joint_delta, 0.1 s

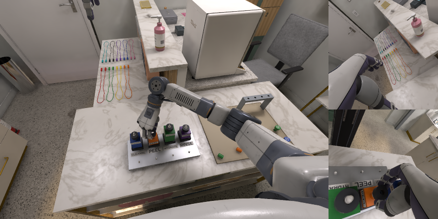R joints 51 18 -59 79 87 -96 -87, 466 -31 111, 0 0 -100, -76 65 0, 26, tips 15 26 124, 24 68 126, 7 67 125, -10 42 56, -22 41 51. L joints 106 21 -65 78 66 -102 51, 620 81 560, 0 0 -100, -100 0 0, 96, tips 15 12 123, 21 -106 124, 4 -106 125, -13 -107 122, -28 -104 102. Torso joints 802. Base. Camera 125 -15 688, 62 -13 -77, -20 -98 0

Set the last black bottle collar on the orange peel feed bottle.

R493497496489493508488485t502517495i499491498m500492497r500500501l500500500 B500500500
